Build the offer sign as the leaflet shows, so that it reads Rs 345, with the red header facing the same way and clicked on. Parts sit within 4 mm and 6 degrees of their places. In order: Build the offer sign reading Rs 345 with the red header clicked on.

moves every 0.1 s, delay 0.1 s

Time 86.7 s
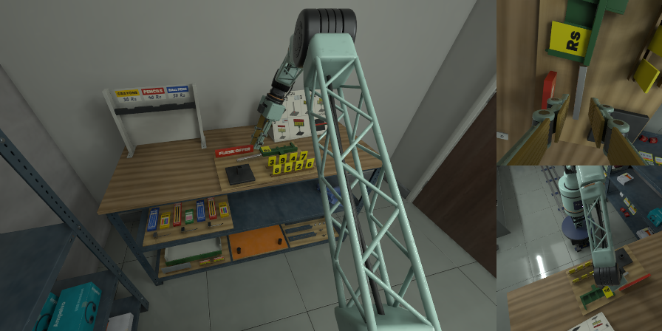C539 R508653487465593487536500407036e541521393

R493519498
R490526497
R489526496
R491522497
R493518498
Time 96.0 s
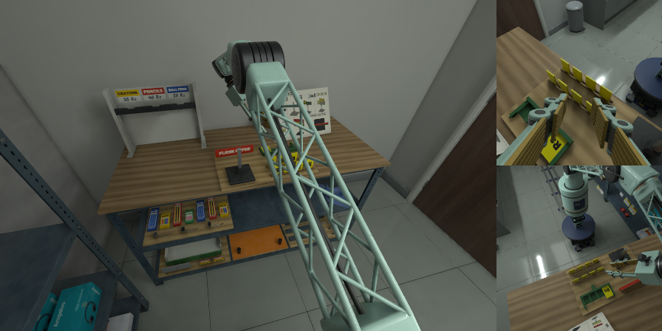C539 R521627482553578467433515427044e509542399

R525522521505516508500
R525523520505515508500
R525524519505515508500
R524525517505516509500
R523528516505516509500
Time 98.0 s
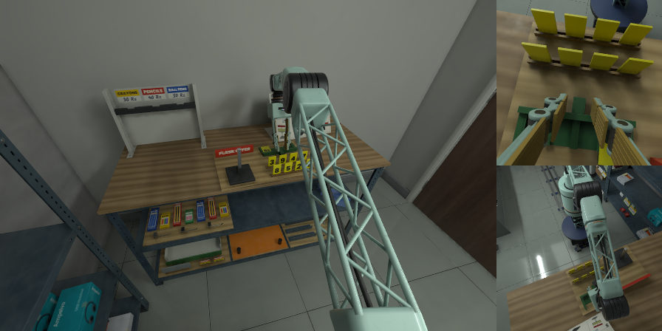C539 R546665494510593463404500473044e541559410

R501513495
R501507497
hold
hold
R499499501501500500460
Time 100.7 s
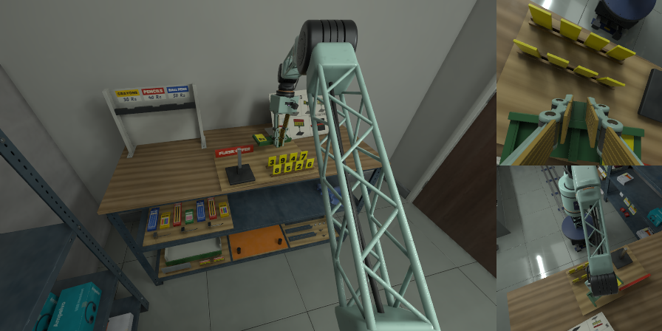C539 R538651486492597478414482452023e545526396

R485483489508490515500
R486483488507490514500
R484484488507489515500
R484484488507489515500
R484484488507490515500
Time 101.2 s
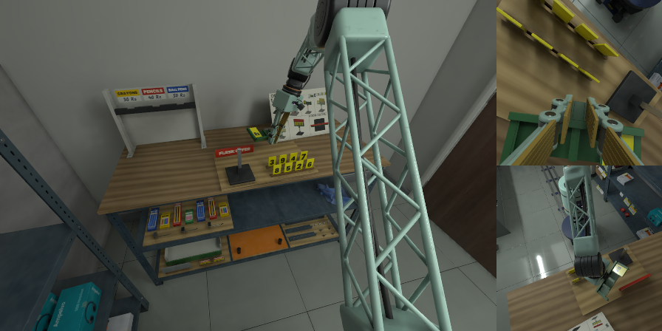C539 R530642479471595489433471432023e550509384

R484485488506489515500
R484486487506489514500
R483486487506489515500
R483486486507489515500
R483487487507489515500
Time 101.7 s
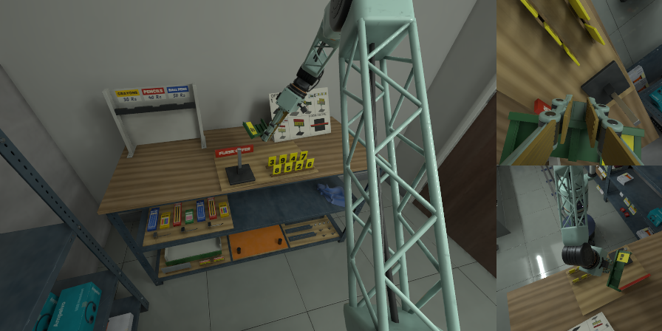C539 R521634472450586493457468416023e555501378

R482487487506489515500
R483487487506489515500
R482488487506489515500
R483489486506489515500
R482490486507489515500
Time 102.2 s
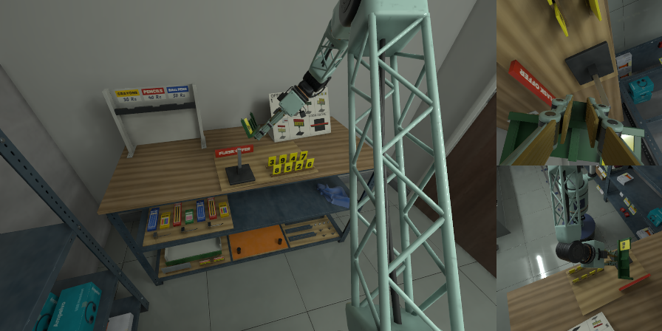C539 R511627465431572492483473405023e558498375

R482490486507489516500
R481490485506488515500
R481492486506488515500
R480493485506488515500
R481496485506489515500
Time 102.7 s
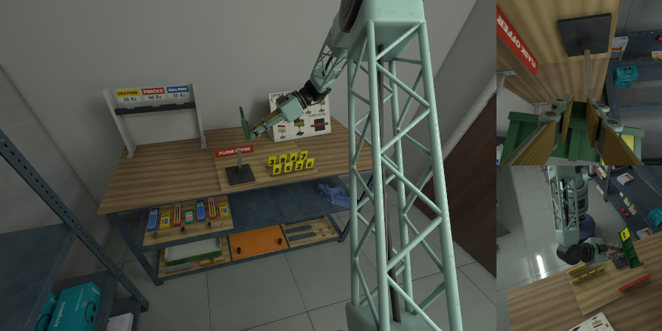C539 R500621456416552484512488401023e560503379

R481500485506490514500
R483509487505491512500
R486517489503493510500
R493520494501496506500
R498519498
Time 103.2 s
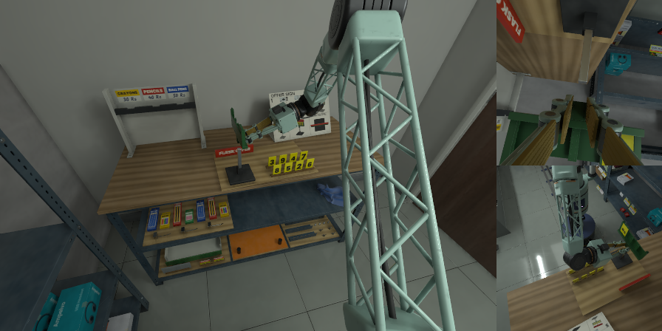C539 R492626450411538475526500404023e559510385

R500511500
hold
hold
R500505500
R500510500
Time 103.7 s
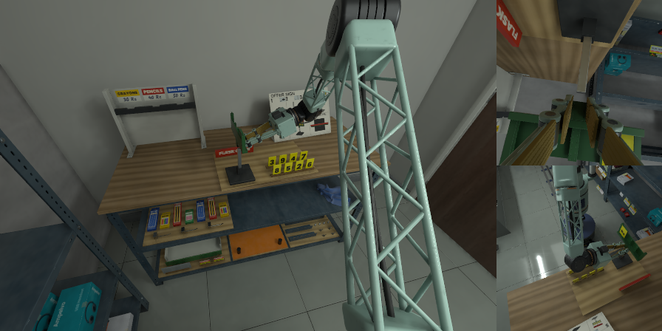C539 R492630450411538475527500404023e559514388

R500510500500500501500
R500507500
R500507500
R500509500
R500513500
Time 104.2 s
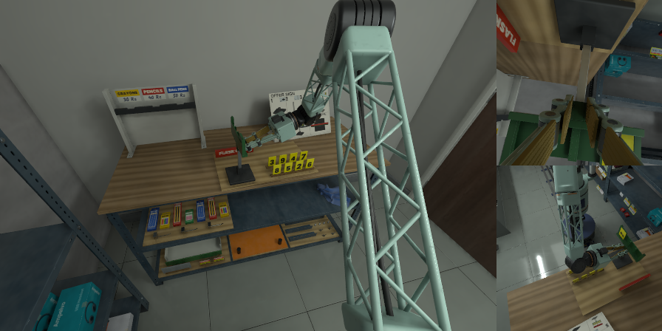C539 R491635450411537475527500404023e559517390

R500516500
R500513500
R500508500
R500504500
hold
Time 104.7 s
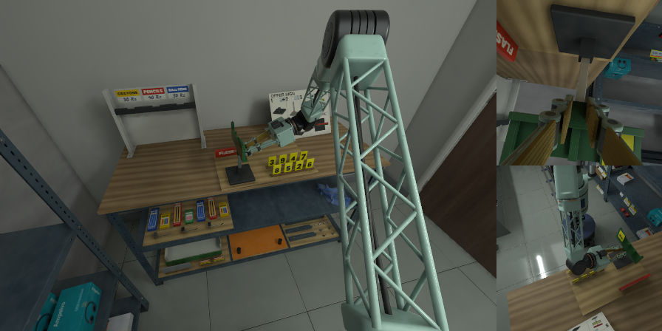C539 R491641450410537475527500404023e559522392

hold
R500501500500500500521
hold
hold
hold
hold
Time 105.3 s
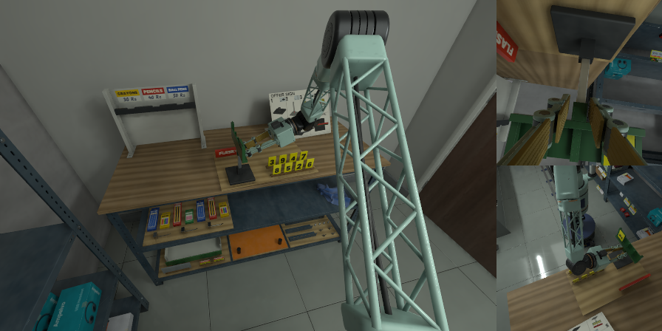C539 R491642450410537475527500404042e559522393

hold
R506498501
R517493504
R526489507501500497500
R530488508502500491500
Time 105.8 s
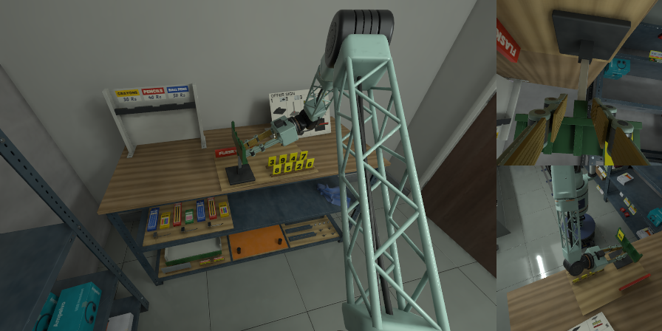C539 R497640451411538475527500404044e561522392

R528489507504500486480
R525491505505500483500
R521493504505500482500
R520493503505499481500
R521493503505499480500
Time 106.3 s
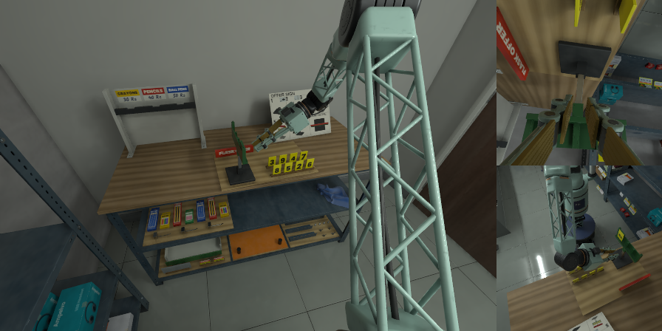C539 R511635454423561479526500404024e564509383

R522493503506500479500
R522494502506500480500
R521494501506499480500
R522495501505499479500
R522495499505500479500
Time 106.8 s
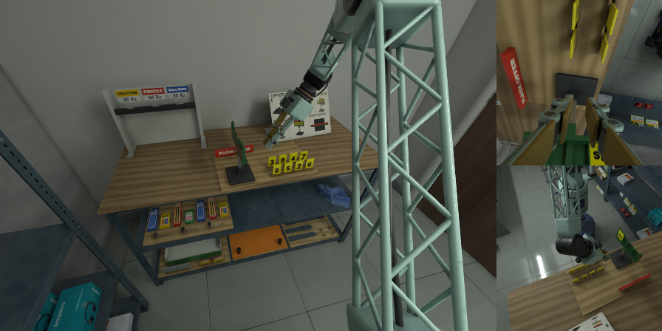C539 R523632455449585486527501404024e558494371

R522497499505500480500
R522498498506499479500
R523499498506499479500
R522500497505500479500
R522503498505500479500
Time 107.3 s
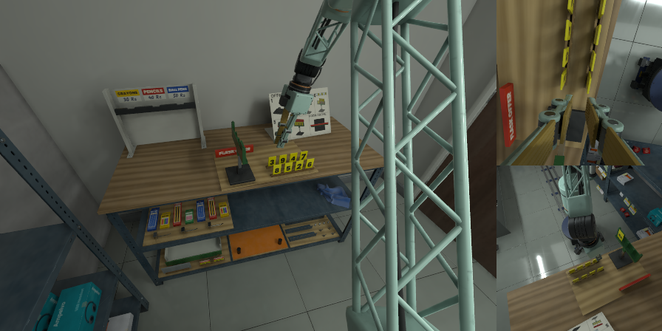C539 R536630454481598495527501404024e550483361

R520507497505499479500
R518511497505500479500
R515515498505500479500
R511519498505499480500
R507523498505499481500
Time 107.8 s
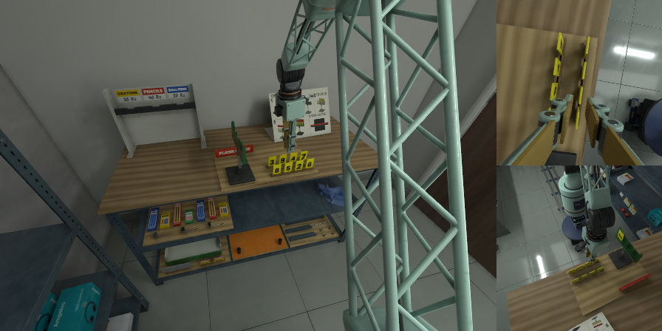C539 R546636453515599504527500404024e541480356

R503524499504500485500
R500522500503500492500
R500515499
R500507500
R499501500
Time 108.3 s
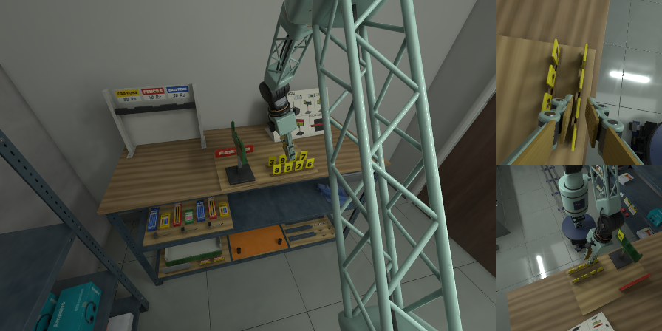C539 R548647452531595509527500404024e533484361

hold
hold
R499509500
R499517500500501500500
R499520500
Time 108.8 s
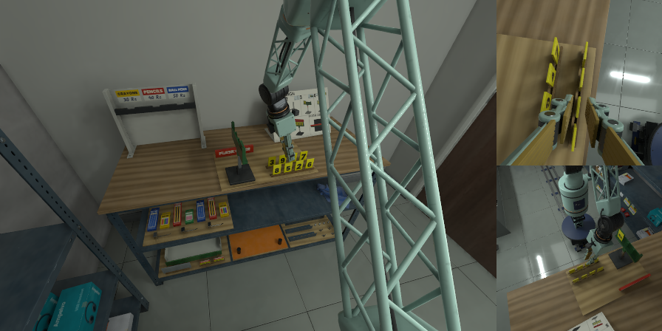C539 R548650452531595509527500404024e532485362

R500518499
R500516500
R500513500
hold
R500502500
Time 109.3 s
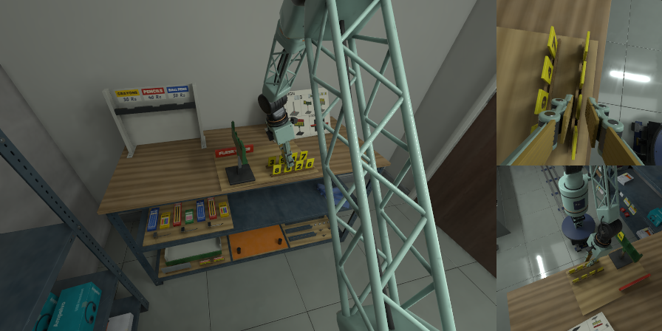C539 R548658452531595508526500403024e531490367

hold
R500500500500500500476
hold
hold
hold
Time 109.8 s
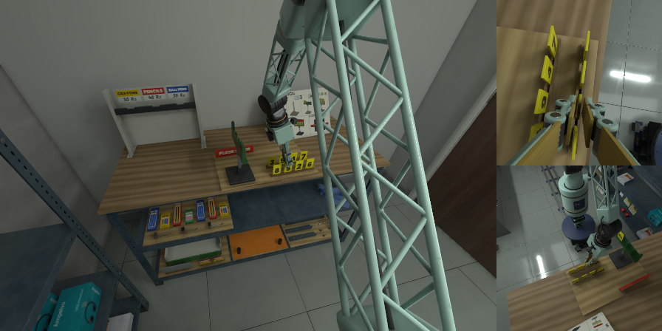C539 R548658452531595509526500403006e531490367

hold
hold
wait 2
R500487500
R500473500500499500500
R498460500500494500500
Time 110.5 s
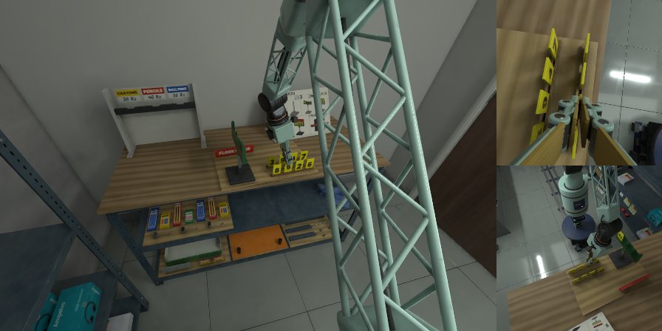C539 R548654452531595509526500404003e531489366

R497456500500488500500
R496456500500484499500
R495459501500483499500
R492462502500482499500
R490462501500482500500
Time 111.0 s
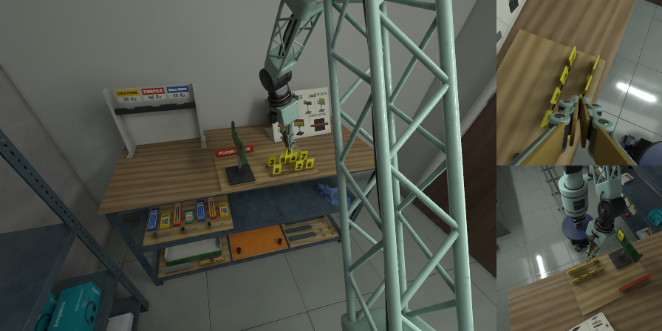C539 R545631452529594518551501414003e533476350

R488462501501482500500
R486463502501482500500
R483466503500482500500
R480467503500483500500
R477468503501483500500
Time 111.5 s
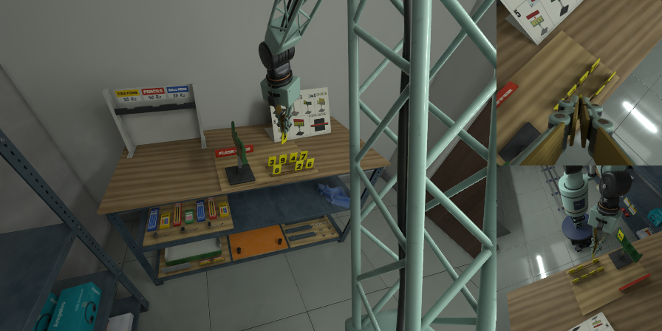C539 R536609454521594529580501440003e534464332

R474470504501482500500
R471473504500481500500
R469475504500482501500
R468478504501482501500
R466481505501482501500
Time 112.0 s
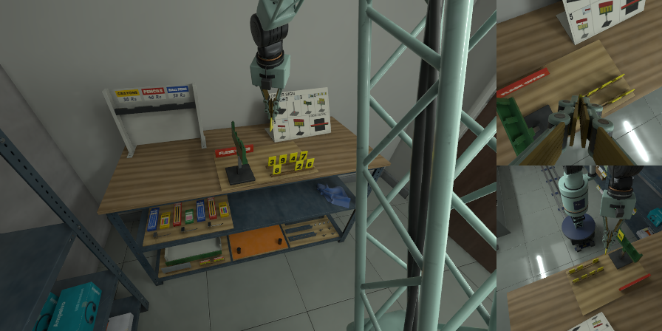C539 R522595455512593535595500468003e532460325

R464484505501482501500
R463486505501482501500
R462489505501481501500
R461492505501481501500
R461496505501482501500
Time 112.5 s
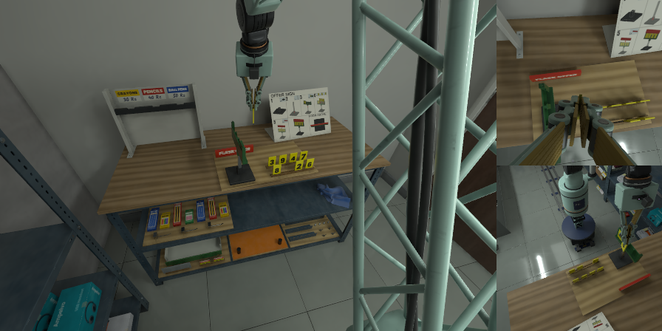C539 R501587458500593538600499503003e529459322

R461499505501483502500
R465506505500486502500
R473513505500491501500
R484518504
R494518502501499502500
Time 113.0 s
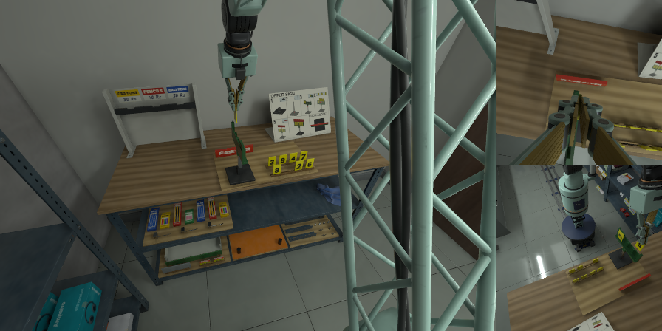C539 R483590460491593536596499527003e523462326

R500511500
hold
hold
hold
hold
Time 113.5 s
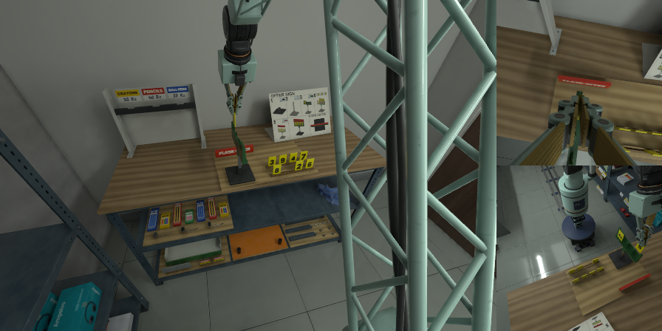C539 R482593461489592537596500527003e523463328

hold
R500505501
R499510501
R499513502
R499511502
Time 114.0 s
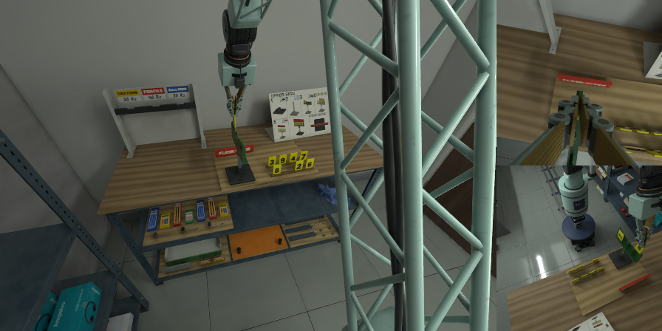C539 R482597461489592537596500527003e522464329

R500509502
R500508501
R500506500
R500505500
R500503500
